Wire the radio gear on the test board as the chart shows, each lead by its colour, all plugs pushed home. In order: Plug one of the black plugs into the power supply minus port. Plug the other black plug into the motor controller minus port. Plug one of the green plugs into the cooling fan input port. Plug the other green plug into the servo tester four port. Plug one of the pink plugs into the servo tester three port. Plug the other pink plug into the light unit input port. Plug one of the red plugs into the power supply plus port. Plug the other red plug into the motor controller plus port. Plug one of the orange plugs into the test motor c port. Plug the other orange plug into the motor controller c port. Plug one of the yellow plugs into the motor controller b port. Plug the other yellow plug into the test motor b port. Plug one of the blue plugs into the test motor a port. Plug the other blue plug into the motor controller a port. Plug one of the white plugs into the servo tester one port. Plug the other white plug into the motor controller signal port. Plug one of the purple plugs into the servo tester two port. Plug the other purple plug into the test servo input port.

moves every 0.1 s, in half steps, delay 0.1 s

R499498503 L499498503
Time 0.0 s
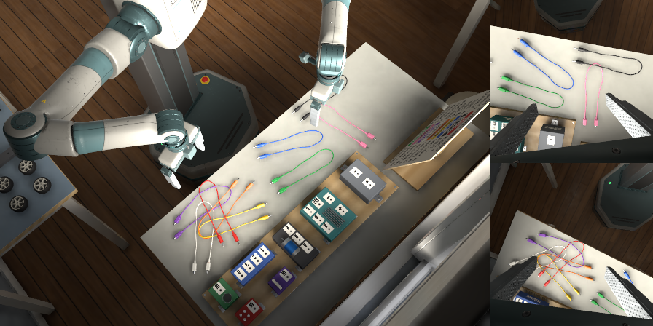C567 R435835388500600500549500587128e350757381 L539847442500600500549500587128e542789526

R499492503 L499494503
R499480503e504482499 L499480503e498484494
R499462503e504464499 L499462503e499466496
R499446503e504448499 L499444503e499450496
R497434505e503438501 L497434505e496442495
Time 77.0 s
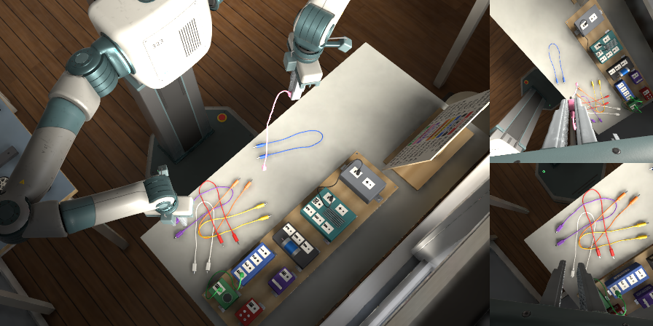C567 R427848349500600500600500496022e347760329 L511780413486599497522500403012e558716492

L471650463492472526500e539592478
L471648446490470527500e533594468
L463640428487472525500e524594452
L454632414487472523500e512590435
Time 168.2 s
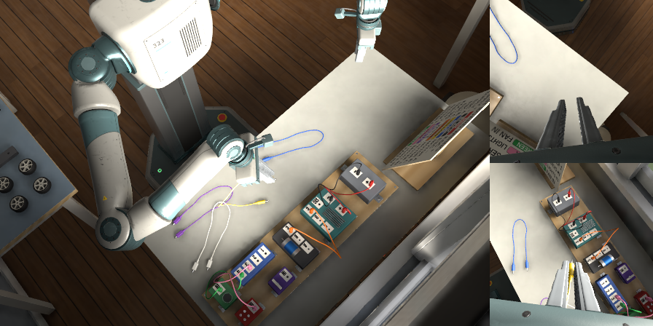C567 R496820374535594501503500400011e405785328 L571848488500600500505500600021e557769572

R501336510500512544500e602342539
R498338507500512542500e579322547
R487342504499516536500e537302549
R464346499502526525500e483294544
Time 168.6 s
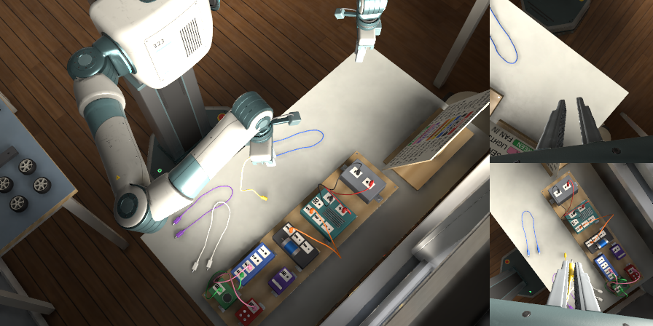C567 R497793375509600500496500400011e423758334 L571848488500600500505500600021e557769572

R444360496503534514500e444308540
R430382492503538509500e425342534
R426416493503540508500e425382527
R428454493503540508500e430418519
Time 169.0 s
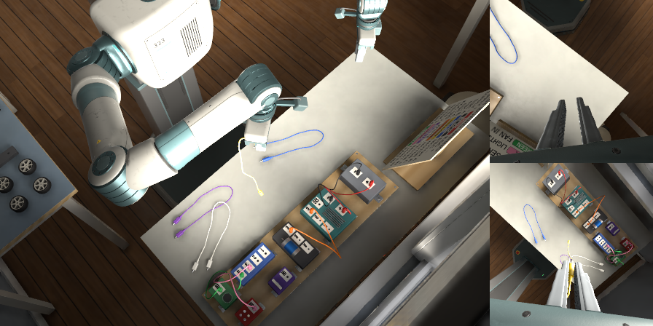C567 R490769375497600500479500402011e417725341 L571847488500600500505500600021e557769572

R429484495503540509500e433448508
R429502495505540509500e437474496
R424520494505540509500e438496485
R422544495504540507500e437514477
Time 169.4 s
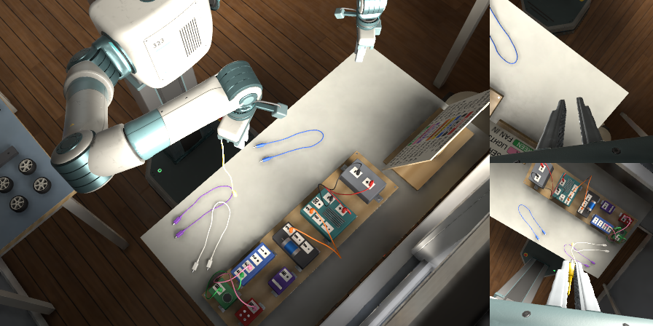C567 R478764374493600503456500410011e404714343 L571847488500600500505500600021e557769572

R420572495506540506500
R421594497507540508500
R434606497510546509500
R460606499512560511500
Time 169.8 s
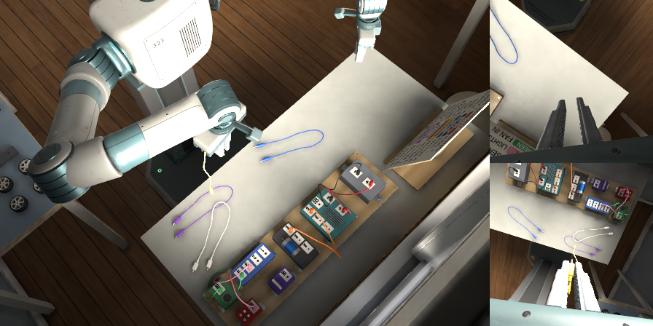C567 R465775373490599508436500423011e392718338 L571847488500600500505500600021e557769572

R487602500514572510500
R509600501516578509500
R520600502518578509500
R528602503519578506500
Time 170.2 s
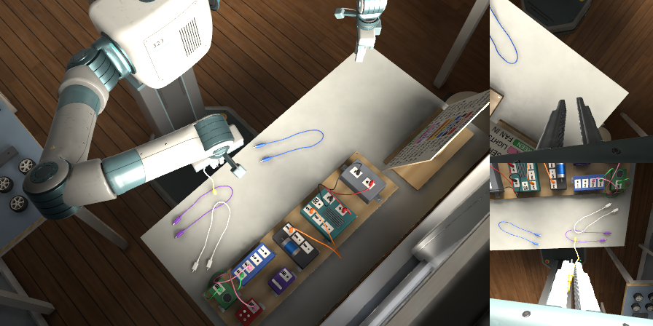C567 R462793373489597520412500453011e387727333 L571847488500600500505500600021e557769572

R537604502520578502500
R545606502519578500500
R553604501518576498500
R562604502518576496500
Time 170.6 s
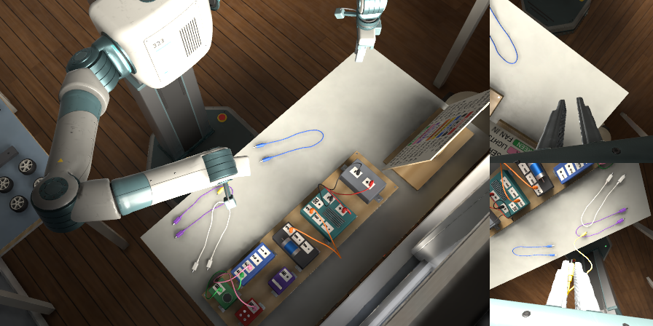C567 R468811373499594534400500498011e386737329 L571847488500600500505500600021e557769572

R569606504517574494500
R577606504516570492500
R585606501513566489500
R592604497511564490500
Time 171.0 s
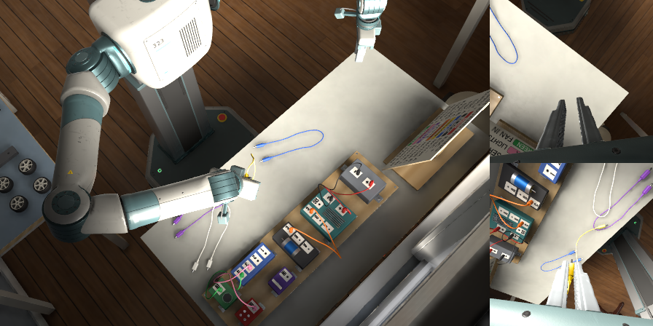C567 R480829373517590541409499541011e388748326 L571847488500600500505500600021e557769572

R601602491511560488500
R609596484509556489500
R618588473507550489500
R626574462505544490500e592538517
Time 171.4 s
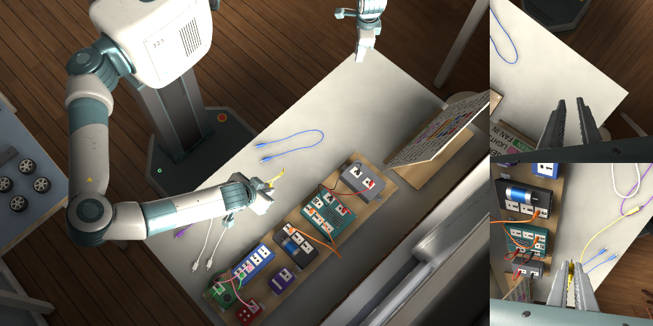C567 R496848372536586537429499570011e396758326 L571847488500600500505500600021e557769572

R629564450505536490500e596538522
R632556441503530491500e593550526
R619560441499524492500e585568528
R595572451498516494500e573582528
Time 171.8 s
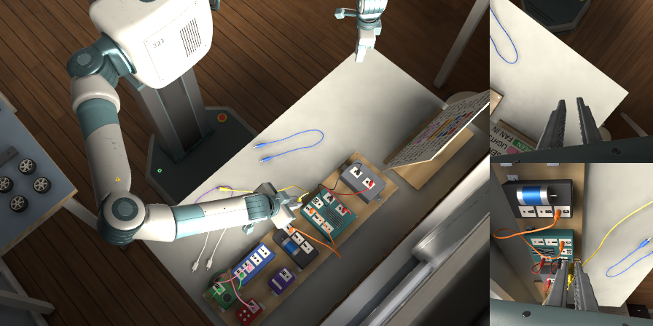C567 R518860365547582531447498585011e411765329 L571847488500600500505500600021e556769572

R566576465498510494500e555580526
R537568479499506496500
R518546490
R506524498
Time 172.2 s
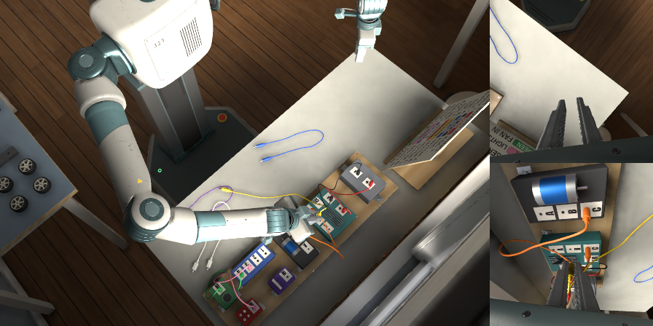C567 R531873358551581528453499588011e421778333 L571848488500600500505500600021e557769572

hold
hold
hold
hold
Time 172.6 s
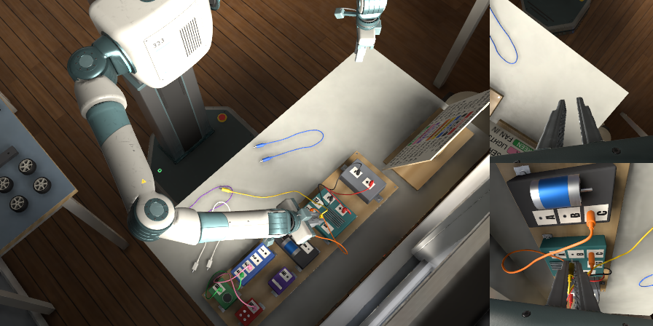C567 R533876357552581527454500589011e422781334 L571847488500600500505500600021e556769572

R498502501
R498506501
R498510501
R498512501
R498514501
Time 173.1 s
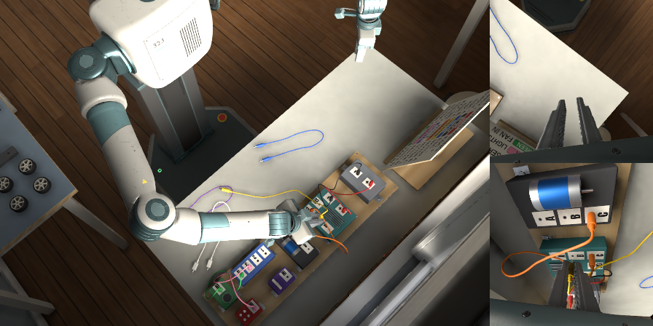C567 R533877357552581527454500589011e423782334 L571847488500600500505500600021e556769572

R496514501
R496512501
R497512499
R497514499
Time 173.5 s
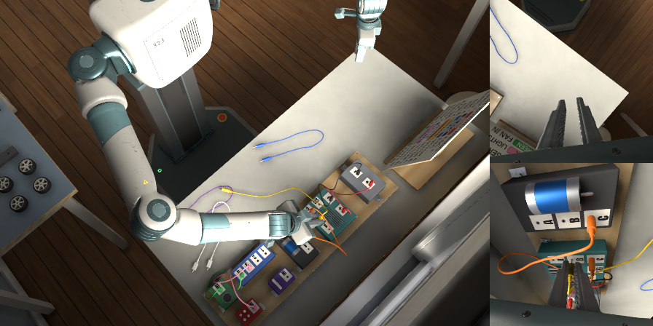C567 R533880358552581527454500589011e423783335 L571847488500600500505500600021e557769572

R498516501
R498518501
R498518501
R498520501
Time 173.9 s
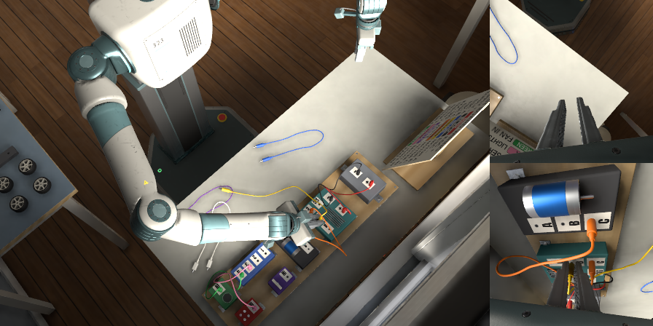C567 R532881358552581527454500589011e423785335 L570847488500600500505500600021e557769572

R498524501
R498528501
R498526501
R497500499500500500500
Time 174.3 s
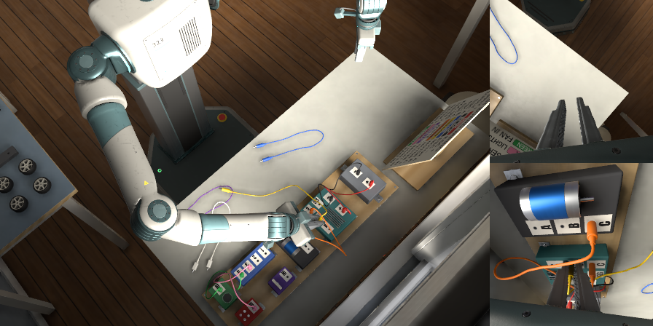C567 R533883358553580528454500589011e423787335 L570847488500600500505500600021e557769571

R497500499499500503500
hold
hold
hold
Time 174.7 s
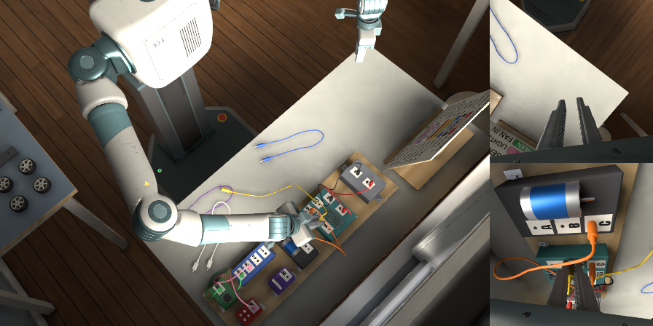C567 R533883358552581528453499588011e423787335 L571848488500600500505500600021e557769571

hold
hold
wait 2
R497500499498500501511
hold
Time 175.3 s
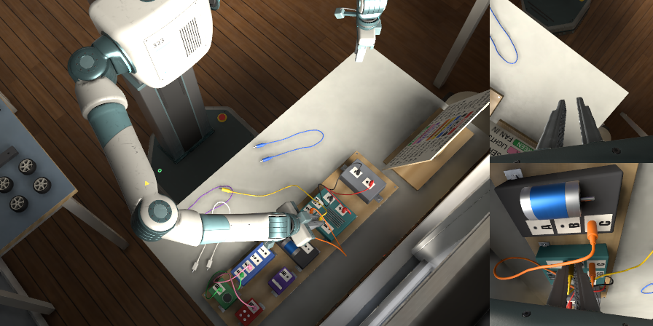C567 R533883358552581528453500589011e423787335 L571847488500600500505500600021e557769572

hold
hold
hold
hold
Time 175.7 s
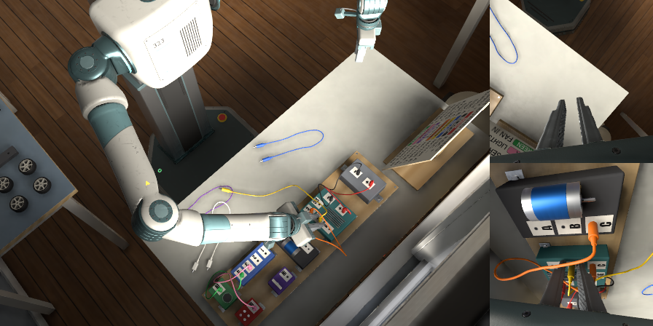C567 R533883357552581527453500589022e423786335 L571847488500600500505500600021e557769572

hold
R491484497 L482502485501502504512
R480466492 L465508465501502508500
R465436482 L438514436501504516500
R448416477500496500500 L416518414501506523500
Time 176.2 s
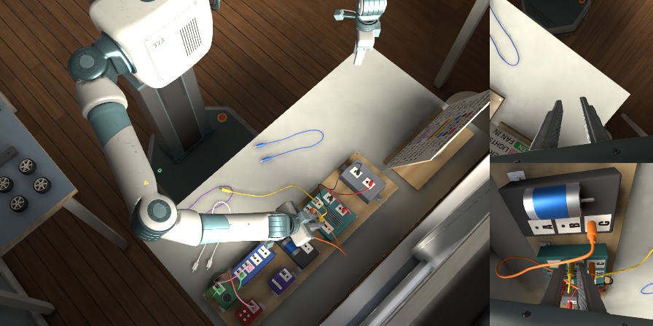C567 R532881357552581527454500589022e422784334 L569848486498600500505500600033e558769569

R431412477497476503500 L402522398501508527500
R418424481496454508500 L394526392501508529500e553508376
R414442489495436510500 L393526390501508529500e548508368
R416454495493428511500 L393526390504508530500
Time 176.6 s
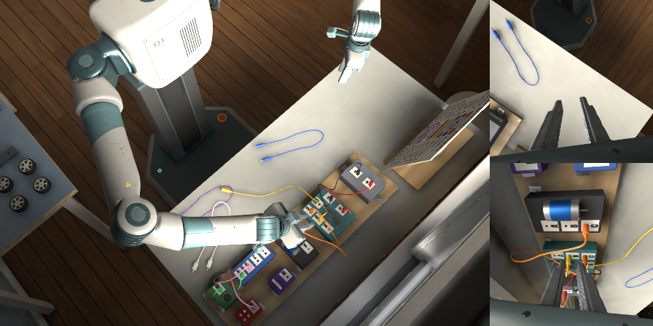C567 R522868353547583531444501583022e412776329 L554852470484599501509500600033e566770553

R417466498491424510500 L395526390504506530500
R418470500490422508500 L393526390504506530500
R420474500490422508500 L393526390501506529500
R420476500487422506500 L393524390501508529500
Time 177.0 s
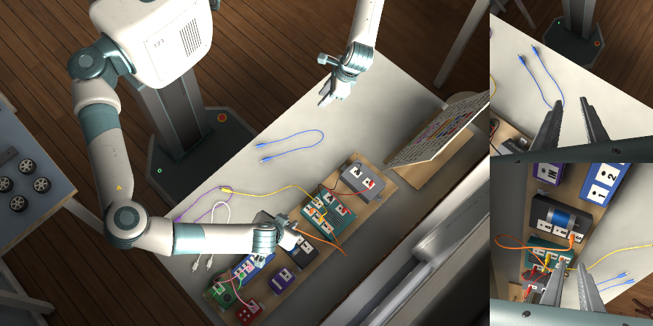C567 R508861352527587542415501553022e409775328 L536857451467594505513499599033e573774529

R422478499487422504500 L393524390501508529500e498544355
R422480499487422504500 L393526390504508530500
R423482498486422503500 L393526390504506530500
R423482498485424501500 L393526390506506530500
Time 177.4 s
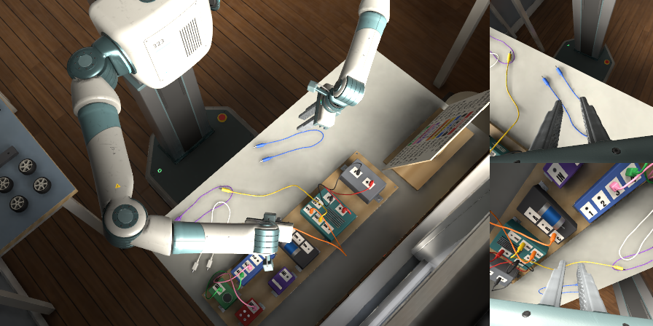C567 R495858351505590542400501510022e409772328 L518862432451587510518500598033e573781505

R424484500487424498500 L393526390505506528500
R422484501487424498500 L393526390505508528500e447566362
R423484498488424496500 L392530393503508528500e436570366
R423486498487424494500 L392532393505506528500e424572369
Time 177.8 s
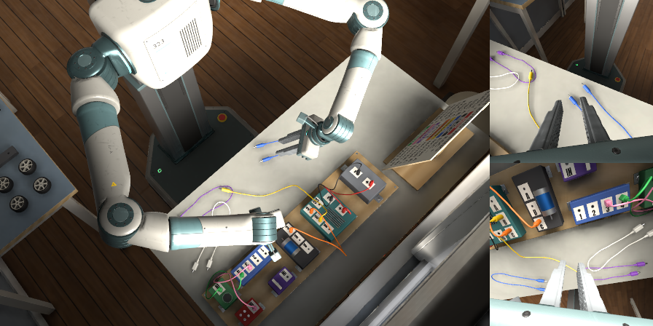C567 R482855351489594533406501465022e408767328 L501866413438577516523499597033e567792481

R423486498489424493500 L393542397505506528500e414576375
R424486500489424493500 L394550405505506526500
R424486500490424491500e451478491 L401560419503504522500
R426486500492424490500e444476491 L413566436504504518500
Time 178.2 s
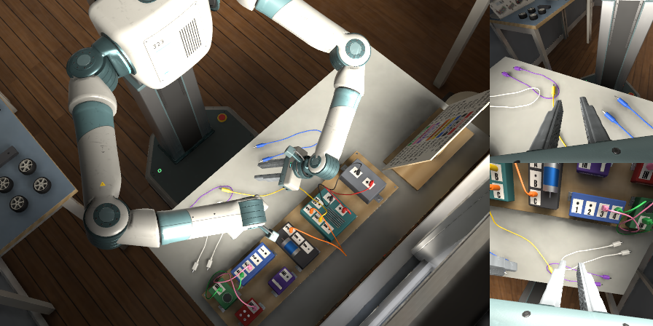C567 R469853351481596519431501427022e401763326 L483873395426564521527499596033e553804459

R425488502494424489500 L434562461
R425488502496424489500 L458552482
R427488502496426489500 L480532496
R427488502498426488500 L492516503498498501500
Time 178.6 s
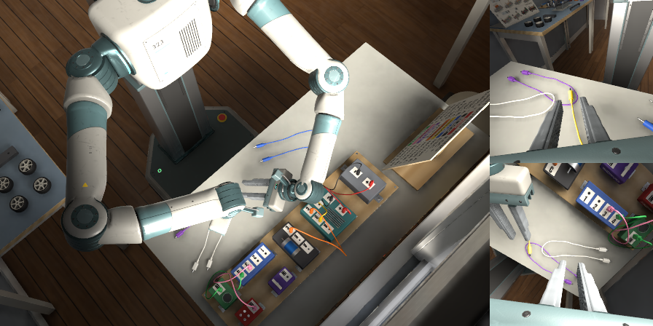C567 R456851350482598506470500405022e390760325 L470884386422557525530499596033e539815448

R427488502500426487500
R427488502502424487500
R427488502502424487500e393500507
R427490502504426488500e394500512
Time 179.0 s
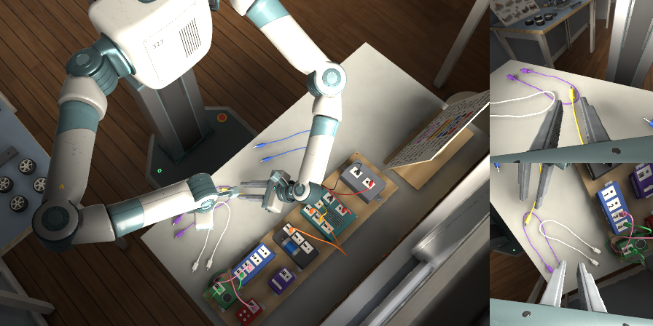C567 R444849350490599499514500401022e373760324 L469886386421557524529500596033e538816448

R431490502505430490500
R437492502505436490500
R450492502506448492500
R465494501504464494500
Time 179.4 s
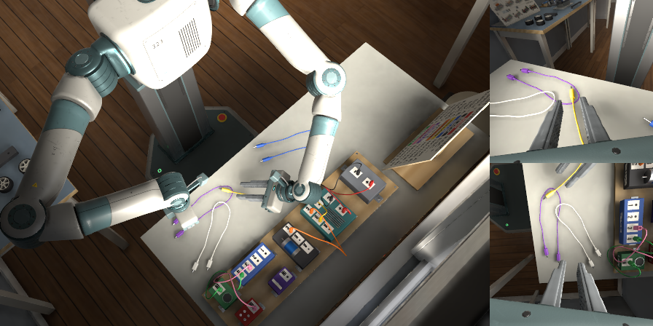C567 R432848349498600498554500416022e354760327 L469886386422557523529500596033e538816448

R480496503504480499500
hold
hold
hold
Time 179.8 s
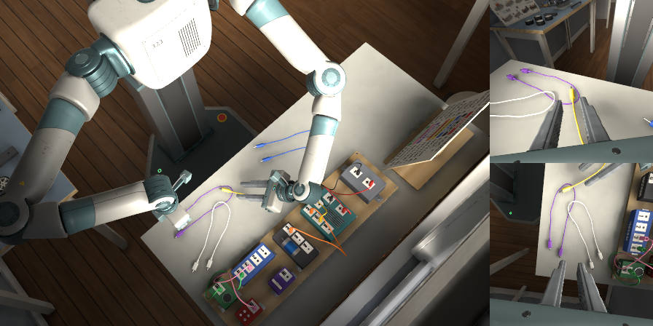C567 R427848349500600501567500426022e347761329 L469886386422557523529500596033e538816448

hold
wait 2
R501498504 L501498504
R502498506
hold
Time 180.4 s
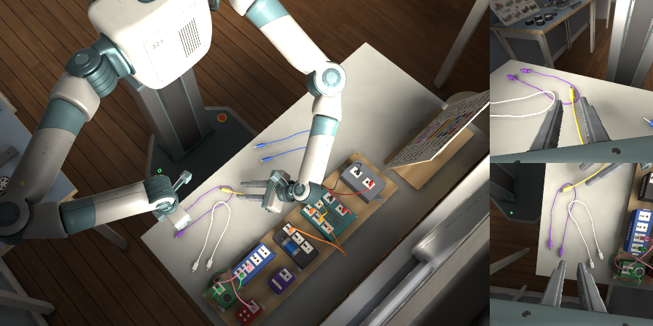C567 R427848349500600501567501426022e347761329 L469886386422557524529500596033e538816448

hold
hold
L486502509500500500493
L470508512
L453514518
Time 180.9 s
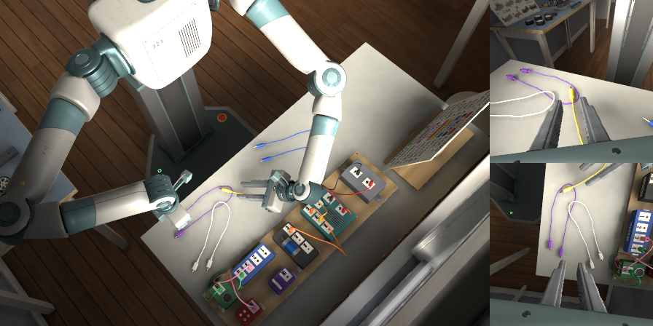C567 R427848350500600501567501426022e347761329 L469886386422557523529500596026e538816448

L444520521
L444526521
L449530519
L463528515
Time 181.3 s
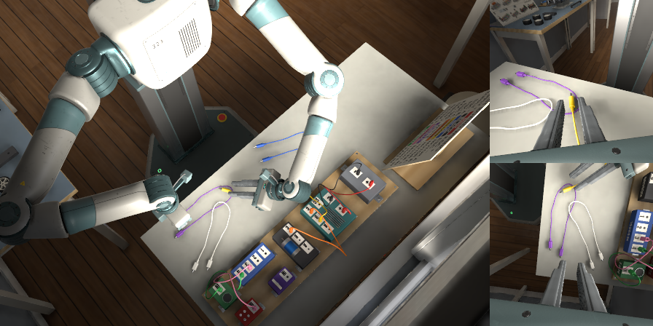C567 R427848350500600501567501426022e347761329 L460890389422557524529500596026e537820449

L478524510
L491514505
hold
hold
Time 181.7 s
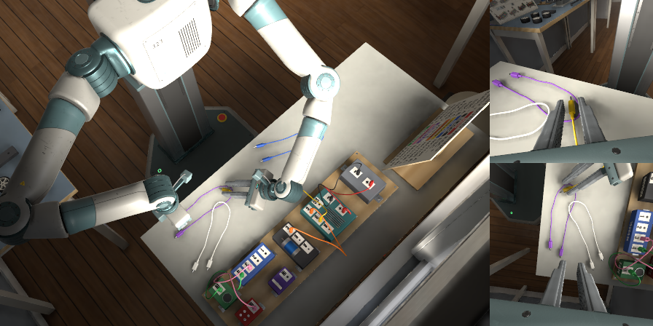C567 R427848350500600501567501426022e347761329 L455894391422557524529500596026e534823449

hold
L499498503500500500474
hold
hold
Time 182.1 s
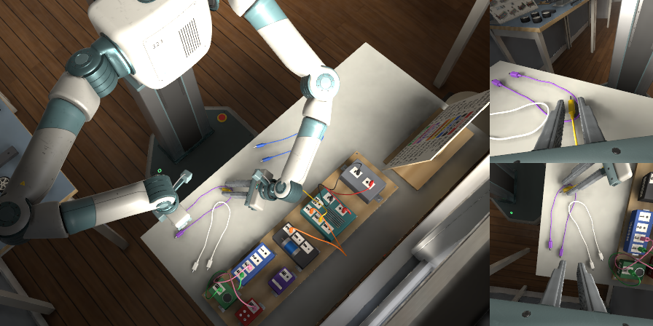C567 R427848350500600501567501426022e347761329 L455894391422557524529500596012e534823449

hold
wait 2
L501476502498504494500e506476487
L506452500496510489500e513452475
L520424489490522478500e516414453
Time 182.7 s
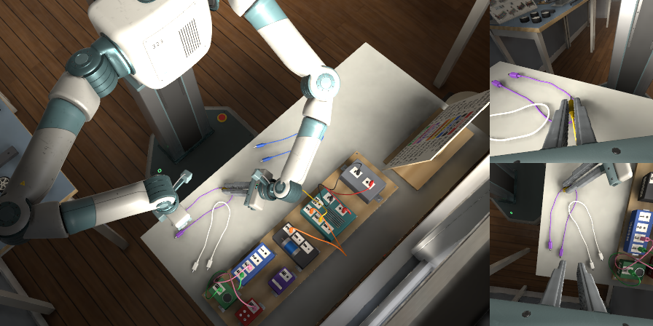C567 R427848350500600501567501426022e347761329 L455892391423558524530500595011e534823449

L535408480487534468500
L552408468481544462500
L566422459477552457500
L577440453472554455500
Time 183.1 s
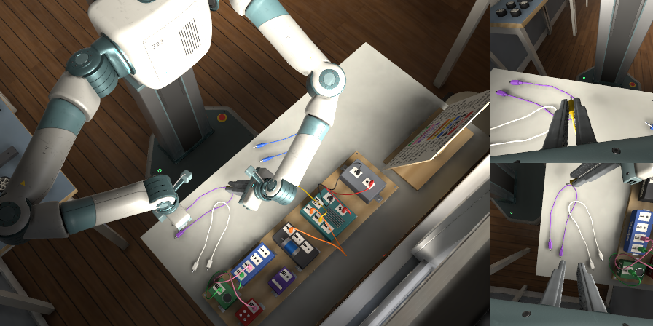C567 R427848350500600501567501426022e347761329 L462878386440574532548501588011e537806440

L583456447468554456500
L587466445463554458500e480408458
L586470443459554461500
L586472443456554464500
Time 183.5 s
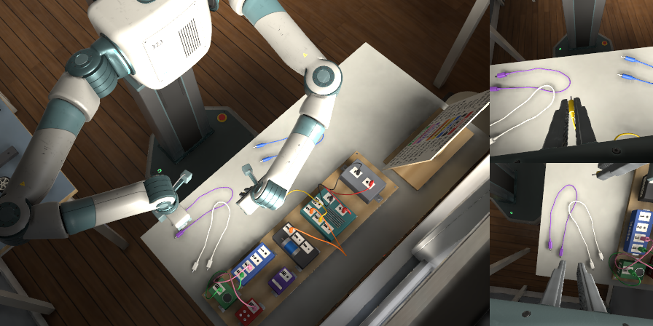C567 R427848350500600501567501426022e347761329 L476871377472591530574501568011e533789430

L582474443454554469500
L580474443451556472500
L578476444450556477500e536454526
L578476442447554480500e547464539
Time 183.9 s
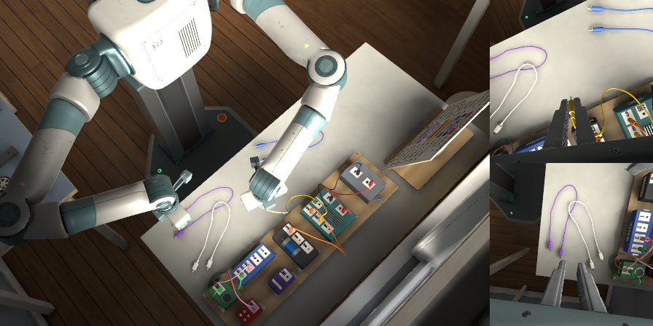C567 R427848350500600501567501426022e347761329 L490867367496600509592500540011e535777430

L576476443447554486500e555478549
L574480443444556491500e563494563
L574484443444556496500
L572494444443556500500
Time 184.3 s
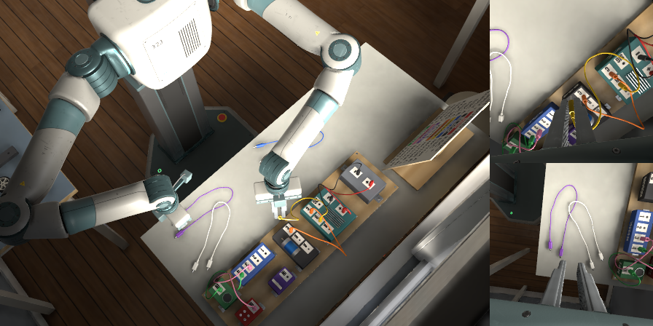C567 R427848350500600501567501426022e347761329 L503864356502597478600500508011e544772438

L570510445444554504500
L560536452451546506500
L550558462460536507500e527576554
L532564476472524505500
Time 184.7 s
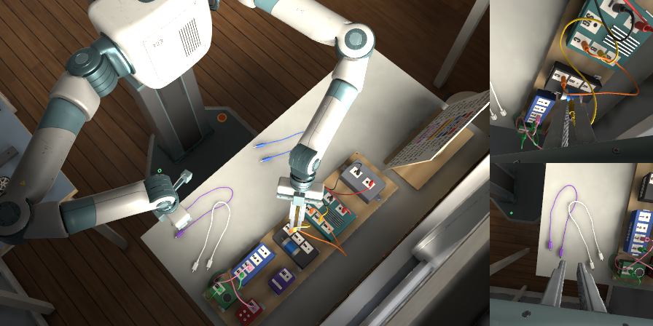C567 R427848350500600501567501426022e347761329 L514867347488587451597500477011e555779452

L520556489
L506534498
hold
L501504502
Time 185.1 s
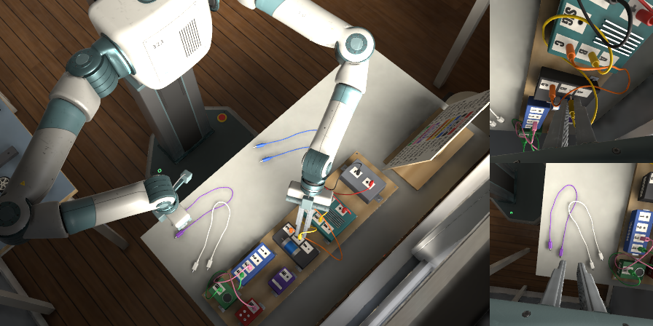C567 R427848350500600501567501426022e347761329 L517875344483582445595500470011e556788456

hold
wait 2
L499500503
L499506503
L499510503
